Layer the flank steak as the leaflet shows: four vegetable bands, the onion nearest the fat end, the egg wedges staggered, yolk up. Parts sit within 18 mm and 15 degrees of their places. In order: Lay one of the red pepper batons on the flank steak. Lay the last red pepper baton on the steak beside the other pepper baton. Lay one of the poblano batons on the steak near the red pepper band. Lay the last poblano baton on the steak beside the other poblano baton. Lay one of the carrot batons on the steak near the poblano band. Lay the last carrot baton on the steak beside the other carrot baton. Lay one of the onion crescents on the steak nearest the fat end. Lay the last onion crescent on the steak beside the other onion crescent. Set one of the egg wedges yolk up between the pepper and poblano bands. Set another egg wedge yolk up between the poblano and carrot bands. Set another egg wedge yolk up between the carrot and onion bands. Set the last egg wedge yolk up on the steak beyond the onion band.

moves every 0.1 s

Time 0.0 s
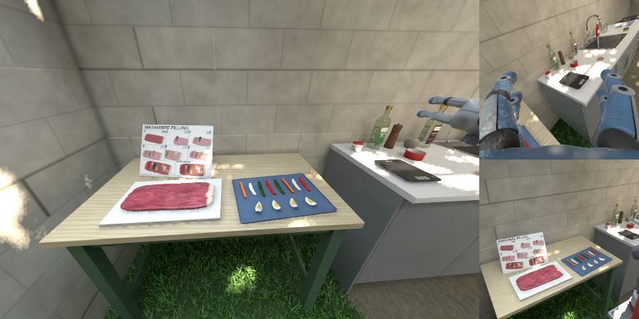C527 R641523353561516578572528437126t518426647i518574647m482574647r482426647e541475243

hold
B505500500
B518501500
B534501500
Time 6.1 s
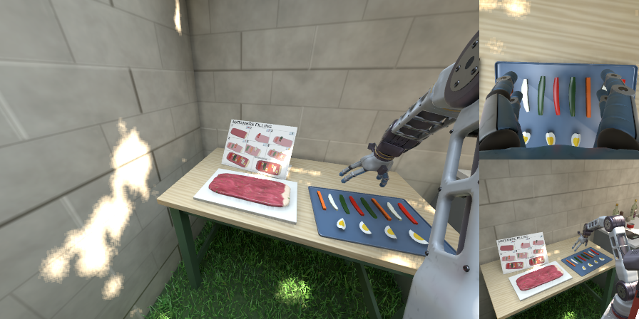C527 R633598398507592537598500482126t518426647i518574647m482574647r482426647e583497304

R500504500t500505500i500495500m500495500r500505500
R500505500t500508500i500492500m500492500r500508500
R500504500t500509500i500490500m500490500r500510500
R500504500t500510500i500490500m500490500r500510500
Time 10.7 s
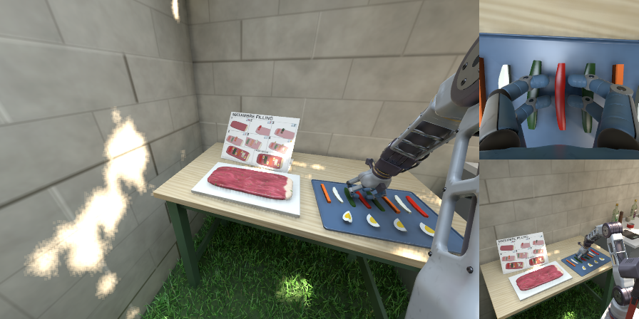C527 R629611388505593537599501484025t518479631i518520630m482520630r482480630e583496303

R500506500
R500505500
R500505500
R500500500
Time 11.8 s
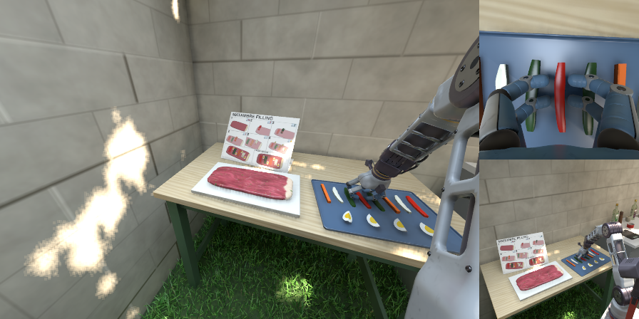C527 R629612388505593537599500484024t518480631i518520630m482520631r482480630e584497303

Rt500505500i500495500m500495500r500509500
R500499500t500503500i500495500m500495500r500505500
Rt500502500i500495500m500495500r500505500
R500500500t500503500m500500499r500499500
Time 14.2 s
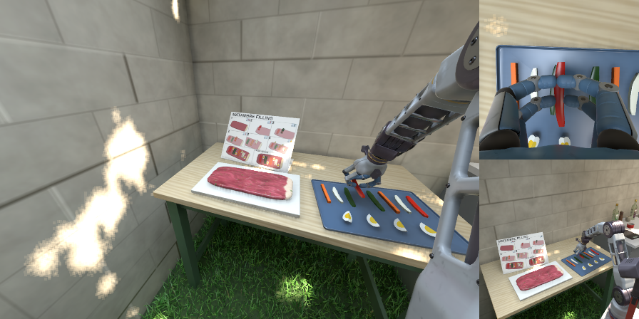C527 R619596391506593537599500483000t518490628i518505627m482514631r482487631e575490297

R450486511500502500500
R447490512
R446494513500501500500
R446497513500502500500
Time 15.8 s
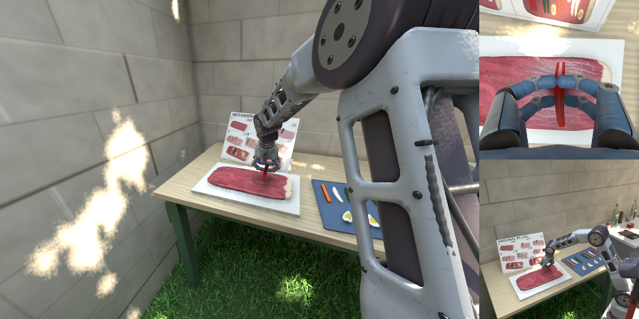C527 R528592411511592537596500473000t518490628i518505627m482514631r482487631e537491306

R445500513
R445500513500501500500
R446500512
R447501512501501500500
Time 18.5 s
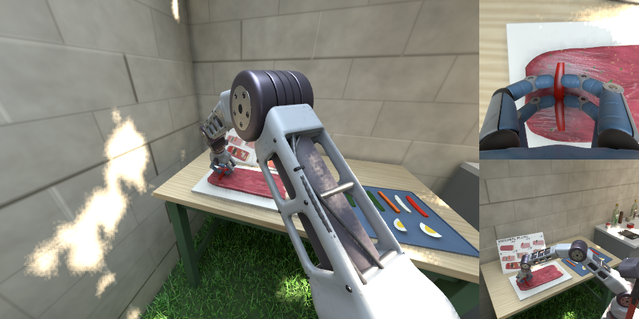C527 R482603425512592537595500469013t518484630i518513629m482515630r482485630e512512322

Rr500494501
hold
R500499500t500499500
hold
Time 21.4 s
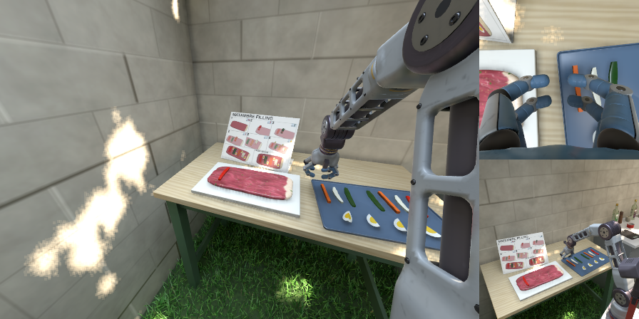C527 R588593399512592537595500469025t518479630i518520631m482520631r482480631e559487298

R553501487
R553500487500499500500
R553500487
R553500487
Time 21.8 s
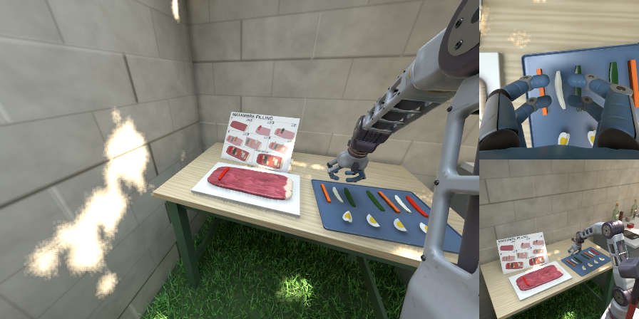C527 R610593393511592537595501470025t518479630i518520631m482520631r482480631e568488296

R553500488
R553500487
R553500487
R553500487
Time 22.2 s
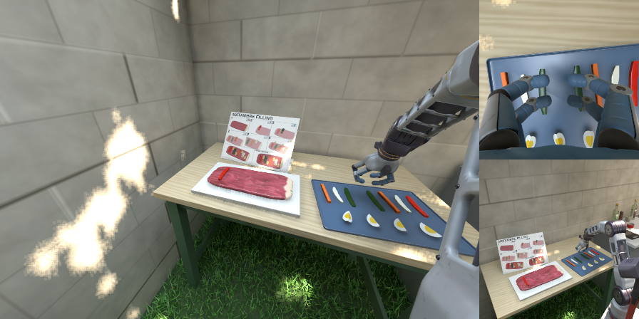C527 R632592388511592537595501470025t518479630i518520631m482520631r482480631e578490296

R553501487
R553500487
R553500487
R553501487
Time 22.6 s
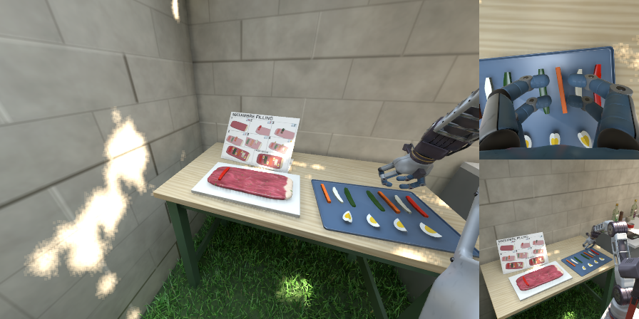C527 R652592383511592537595501470025t518479630i518520631m482520631r482480631e589495296

R552503488
R546505489
R538509491
R526514494
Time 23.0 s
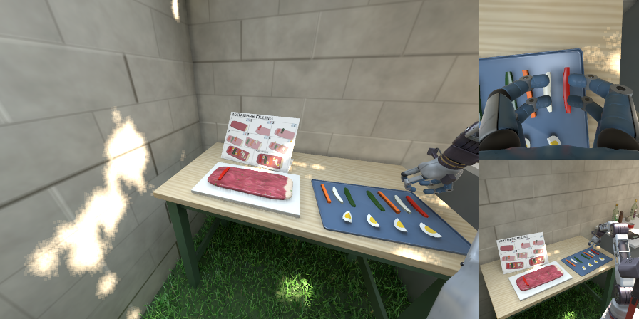C527 R673595378511592537595500470025t518479630i518520631m482520631r482480631e600501297

R514518496
R505515498
R501510499
R500505500
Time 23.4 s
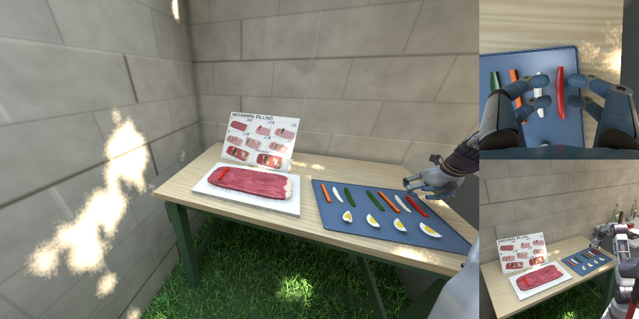C527 R675601377511592537595500470025t518479630i518520631m482520631r482480631e603505298

hold
hold
R500508500500499500500
R499516500500498500500
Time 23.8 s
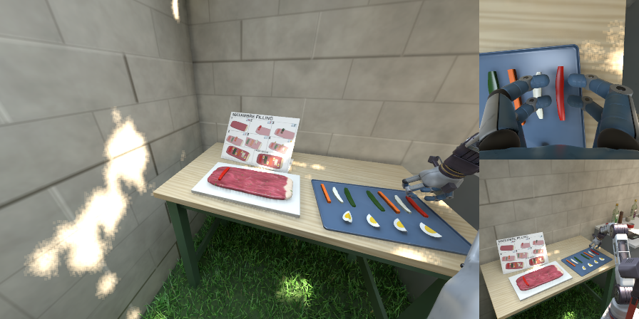C527 R675603378511592537596500471025t518479630i518520631m482520631r482480631e604505298

R499520499500498500500
R500517499
R500513499500499500500
R500508500
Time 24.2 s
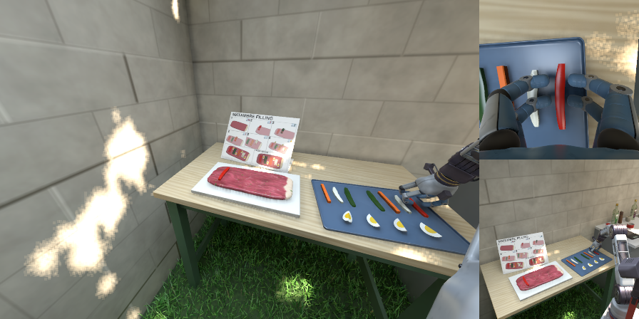C527 R675610377510592537596500473025t518479630i518520631m482520631r482480631e606507300

hold
hold
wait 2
R500500500t500502500i500498500m500498500r500502500
R500501500t500506500i500495500m500495500r500505500
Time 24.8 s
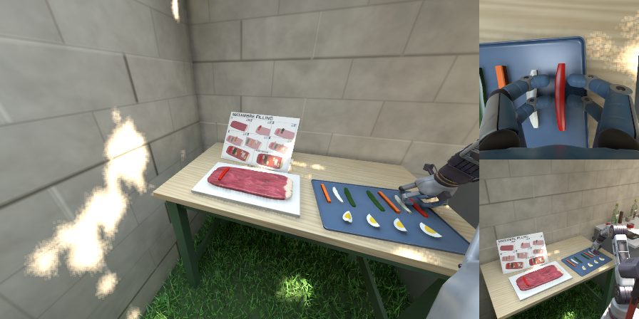C527 R675610377511592538596500473023t518481630i518519631m482519631r482481631e606508300

Rt500505500r500505500
R500502500t500504500i500495500m500495500r500506500
Rt500503500i500495500m500495500r500506500
Ri500495500m500495500
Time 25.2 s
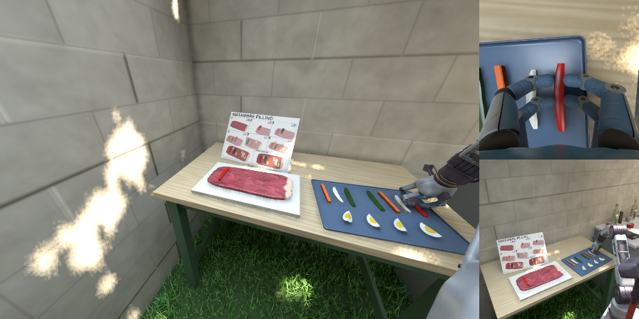C527 R675611377510592537596500473011t518486631i518513631m482514631r482486632e606508300

R500501500t500503500m500499500r500501499
R500502500t500499499i500499499m500497498r500503498
Rt500501498i500497497m500494496r500507496
R499501500t500502498i500494496m500491495r500510495
R499500500t500503498i500494497m500490495
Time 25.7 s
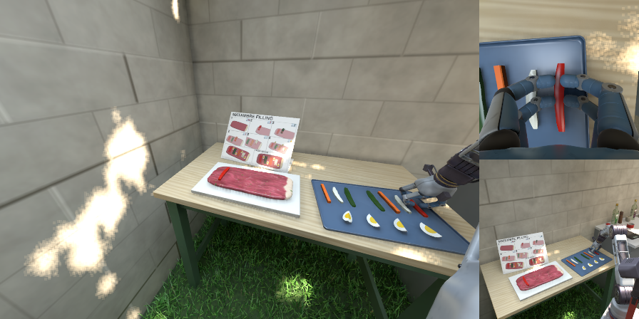C527 R675611377511592537596500473004t518488629i518508628m482514631r482486631e606508300

R500499500r500510495
R500497500
R500493500
R500486500
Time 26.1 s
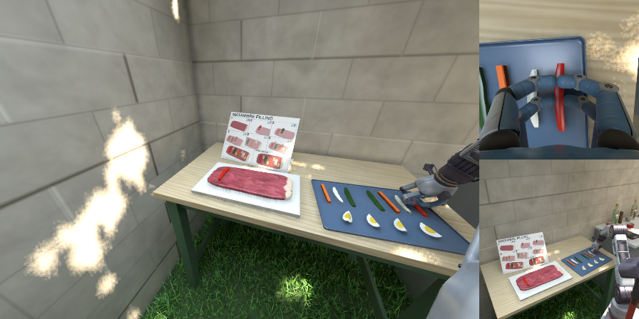C527 R675610377510592537596500473000t518490628i518505627m482514631r482486631e606507300

R501480500
R501481500
R500486500
R500493500
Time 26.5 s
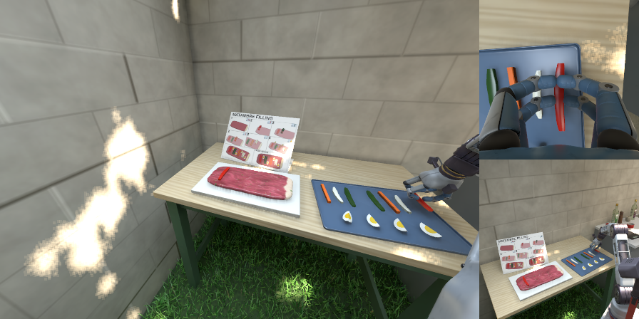C527 R675602377511592538596500473000t518490628i518505627m482514631r482486631e604505298

hold
R500500500
hold
R499499501
R493496502
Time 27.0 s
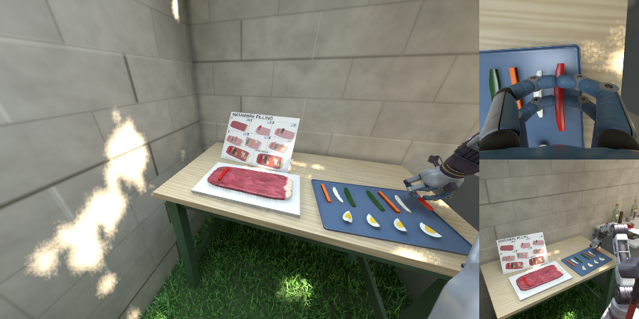C527 R675601377510592537596500473000t518490628i518505627m482514631r482486631e604505298

R485491504
R474486506
R465483508
R457483511499500500500
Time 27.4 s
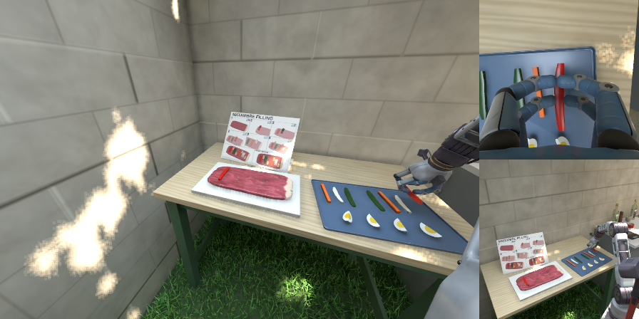C527 R663595380511592537596500473000t518490628i518505627m482514631r482486631e597499297

R452486513
R448490513
R447494513499501501500
R446497514
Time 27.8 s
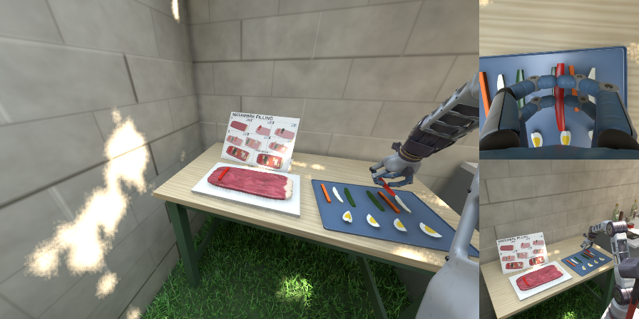C527 R641592386511593536596500472000t518490628i518505627m482514631r482486631e584493296

R446499514
R447499513
R447500513499500500500
R447500513
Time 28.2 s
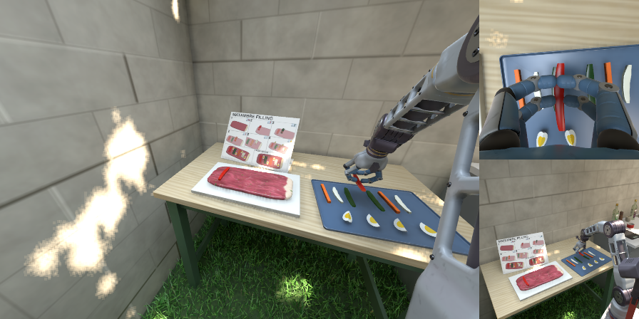C527 R618592391511593535596499472000t518490628i518505627m482514631r482486631e574489296

R446500514
R447500513499500501500
R446500513
R447500513
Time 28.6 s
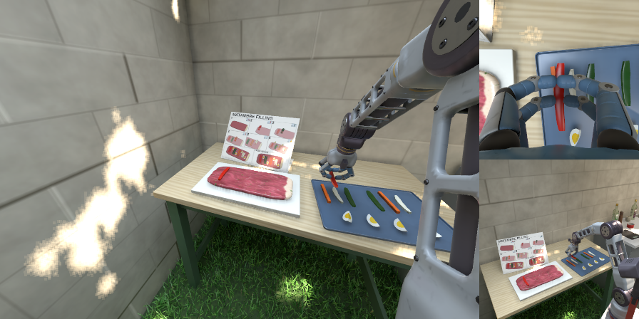C527 R596592397511593534596500472000t518490628i518505627m482514631r482486631e564487297

R446500514499501501500
R447500514
R446500513
R447500513
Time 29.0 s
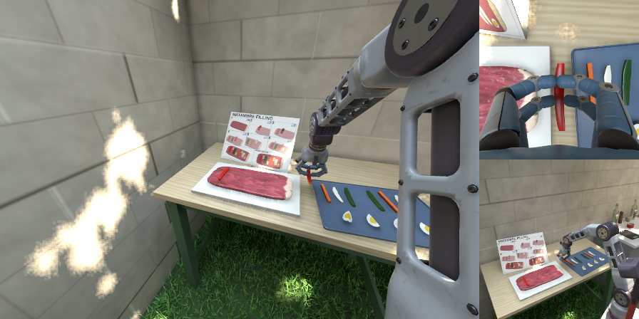C527 R573592402511594533596500471000t518490628i518505627m482514631r482486631e556487300

R447500514499500500500
R447500514
R446501513
R446501513500500501500
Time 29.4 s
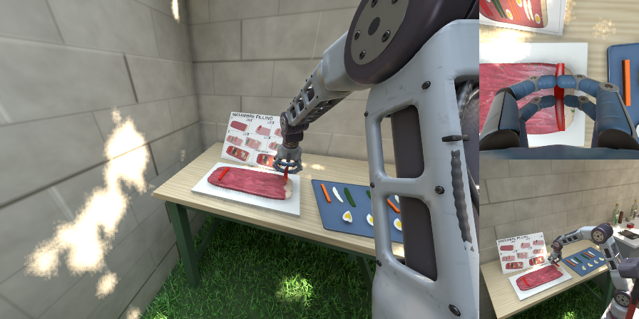C527 R550592408511594532595499470000t518490628i518505627m482514631r482486631e547489304

R447501513499501501500
R447500514
R447500514
R446500513
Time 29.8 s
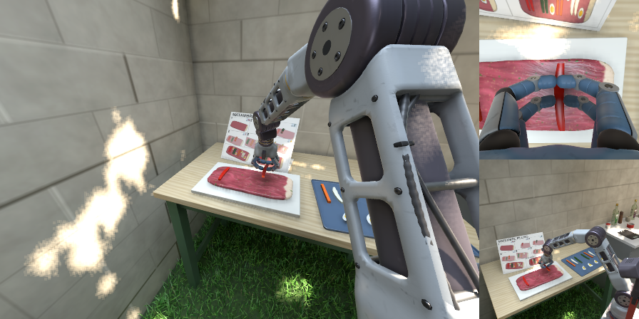C527 R528592414511594531595500469000t518490628i518505627m482514631r482486631e538493309

R446500513
R447500513499500501500
R447500514
R447501514
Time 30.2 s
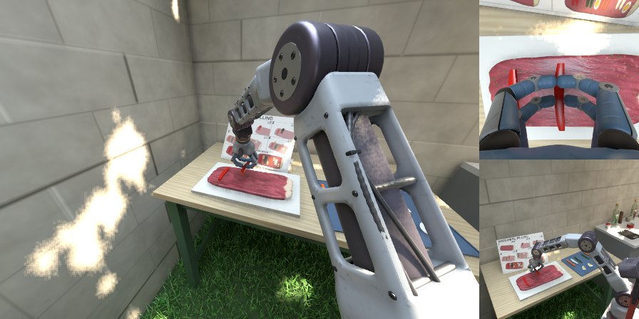C527 R505592419510595530595500469000t518490628i518505627m482514631r482486631e527500315

R446501513500500500500
R448502513
R450505513
R459511511
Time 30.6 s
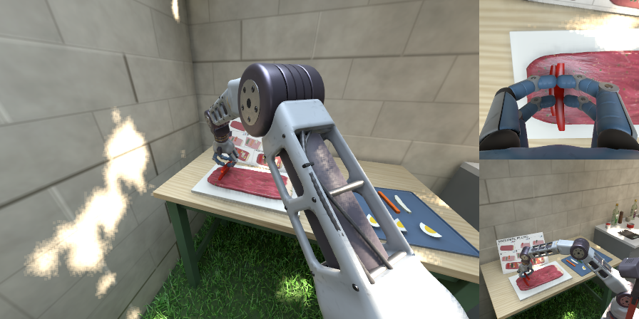C527 R483593425510595530595500469000t518490628i518505627m482514631r482486631e516510322

R468516508
R482519504
R493519501
R499513500
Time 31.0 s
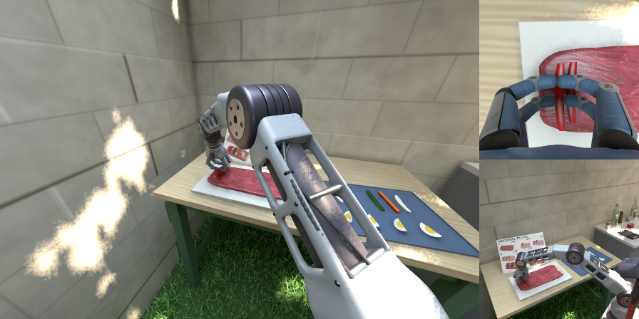C527 R477601426510595530595500469000t518490628i518505627m482514631r482486631e510516326

R500507500
R500503500
hold
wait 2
Rt500499500i500501500m500492495r500509495
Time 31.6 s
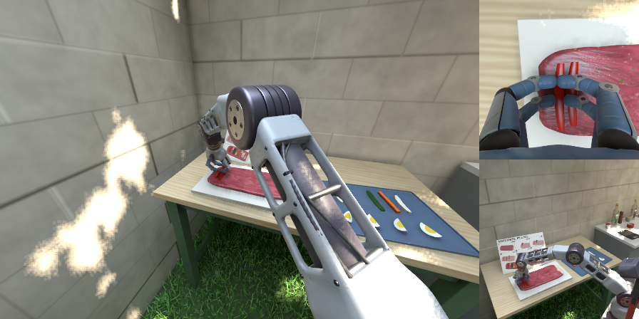C527 R477602426510595530595500469000t518490628i518505627m482514631r482486631e510517326

Rt500496501i500507502m500497497r500503497
Rt500492502i500513503m500503499r500496499
Rt500492503i500513504m500505500r500494500
Ri500509502m500506501r500493501
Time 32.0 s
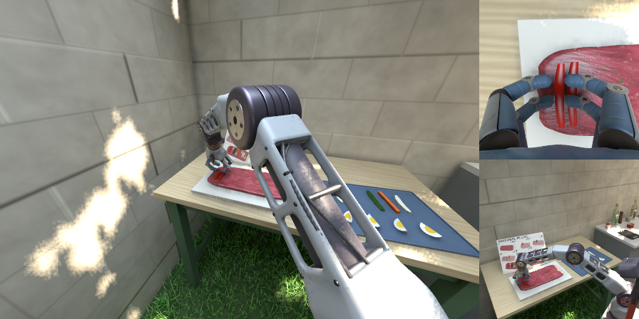C527 R477602426510595530595500469020t518482630i518517630m482517630r482483630e510517326

Rm500504501r500496501
Rt500499500r500499500
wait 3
R500494500t500499500i500501500m500501500r500499500
R502488500r500498500
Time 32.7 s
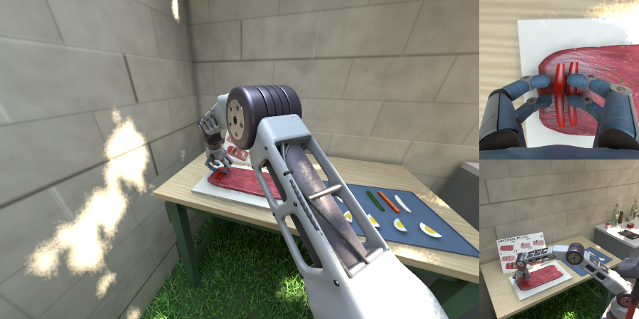C527 R477601426510595530595500469024t518480631i518520630m482520631r482480631e510517326

R511482498t500499500i500501500m500501500
R522480495i500501500r500499500
R536483491
R548490489
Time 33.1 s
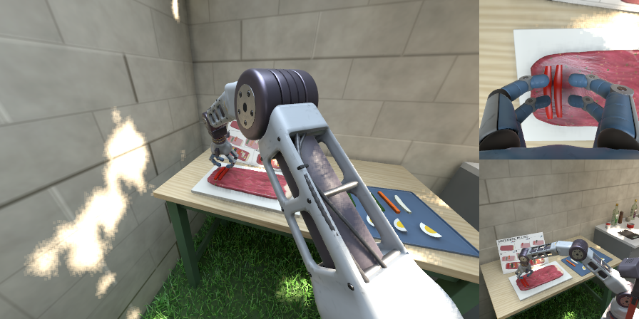C527 R485594424510595531595500469026t518479631i518521631m482521631r482479631e516510322

R554495488
R555498487
R555500487501500500500
R555500487
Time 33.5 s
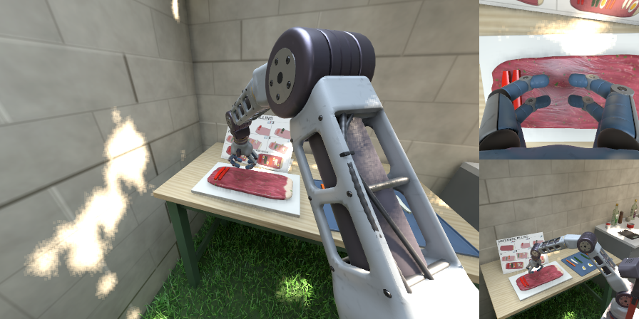C527 R509593419510594531595500469026t518479631i518521631m482521631r482479631e528500315

R554500487
R554500488500500499500
R554499488
R555499487
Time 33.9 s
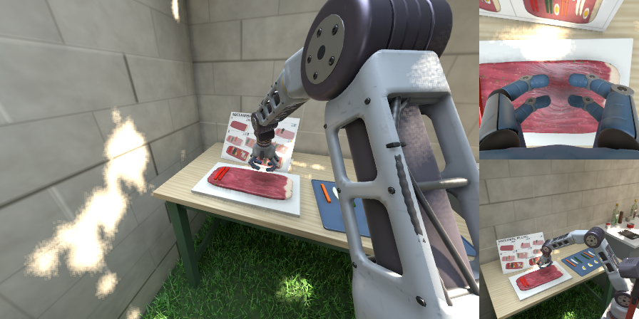C527 R532593414510594532595500470026t518479631i518521631m482521631r482479631e538494310

R555499487501499500500
R554500487
R554500487501500499500
R554500488
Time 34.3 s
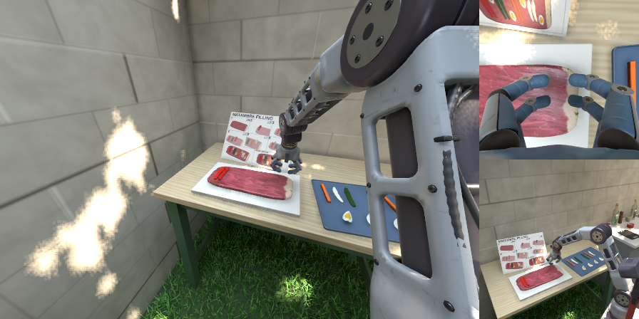C527 R555593408510594533596500470026t518479631i518521631m482521631r482479631e548490304

R555500488
R555500487
R555499487501500499500
R554500487
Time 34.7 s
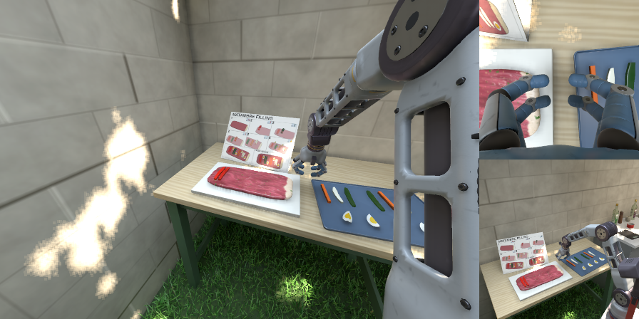C527 R578593403510593534596500470026t518479631i518521631m482521631r482479631e557488301

R554500487
R554500488
R555501488501499500500
R554502488
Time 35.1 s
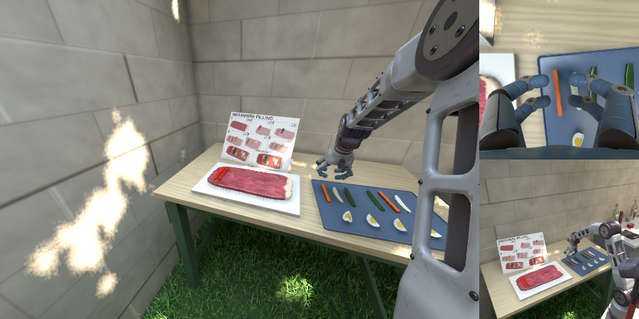C527 R601593398510593535596500471026t518479631i518521631m482521631r482479631e566489299

R548505489
R539509491
R526514494
R515518496
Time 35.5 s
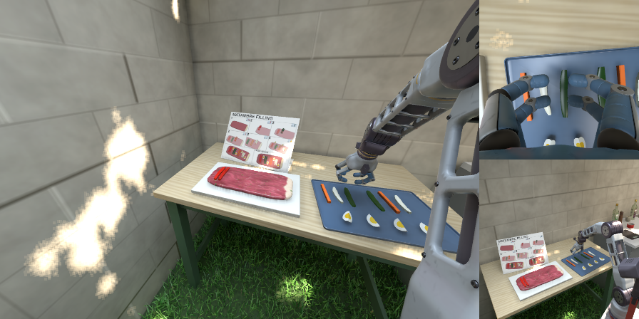C527 R618596394510593535596500472026t518479631i518521631m482521631r482479631e574491300

R506515498
R501510499
R499505500
hold
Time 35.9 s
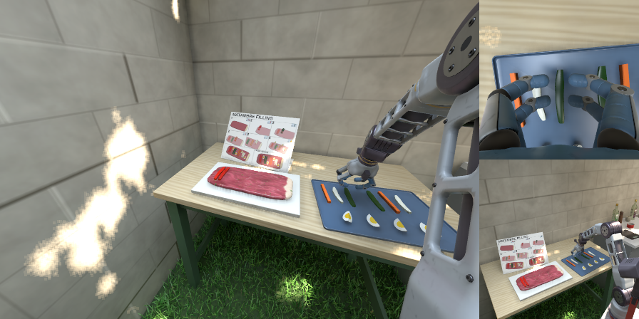C527 R619601394510593535596500471026t518479631i518521631m482521631r482479631e575492301

R500500500
hold
R500501500
R498507496
R497515493
R497519494
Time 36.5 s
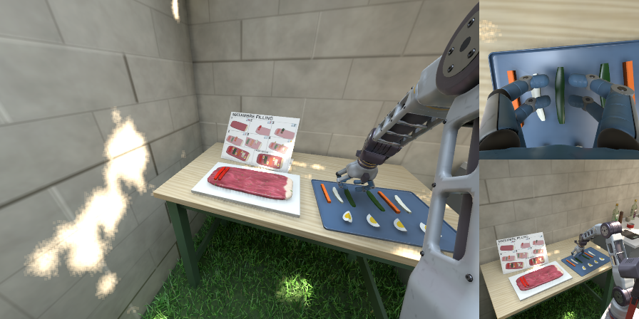C527 R619604392510593535596500472026t518479631i518521631m482521631r482479631e575493302

R498519496500499500500
R499513498
R500508499
hold
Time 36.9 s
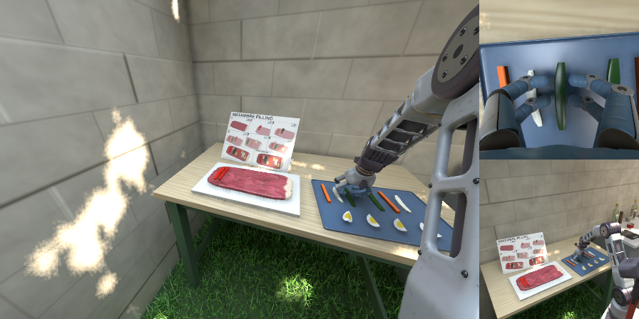C527 R618610391510593535596500472026t518479631i518521631m482521631r482479631e577494304

hold
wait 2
R500501500t500504500i500497500m500496500r500504500
Rt500505500i500495500m500495500r500505500
R500501500i500495500m500495500r500505500
